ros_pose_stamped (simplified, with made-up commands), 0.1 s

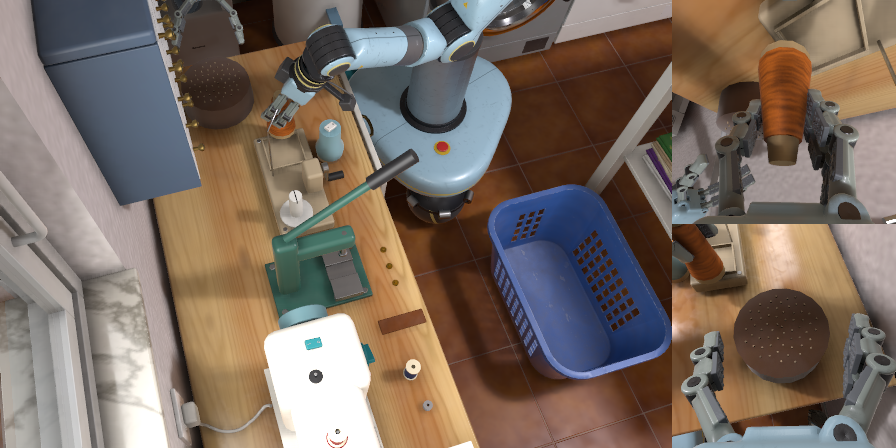R 609 -107 129, 42 69 -59, 87 -50 4, 104. L 578 88 106, 28 -37 -89, 80 59 1, 39. Camera 972 783 1161, -29 -36 -89, -81 59 2
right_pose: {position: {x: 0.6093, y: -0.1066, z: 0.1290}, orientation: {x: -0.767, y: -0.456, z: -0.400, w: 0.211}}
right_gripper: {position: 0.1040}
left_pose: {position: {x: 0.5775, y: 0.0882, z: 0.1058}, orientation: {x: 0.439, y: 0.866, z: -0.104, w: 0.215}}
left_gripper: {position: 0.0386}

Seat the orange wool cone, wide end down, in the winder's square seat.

right_pose: {position: {x: 0.6096, y: -0.1068, z: 0.1287}, orientation: {x: -0.767, y: -0.456, z: -0.400, w: 0.210}}
left_pose: {position: {x: 0.5838, y: 0.1136, z: 0.1025}, orientation: {x: 0.369, y: 0.899, z: -0.089, w: 0.220}}
left_gripper: {position: 0.0312}
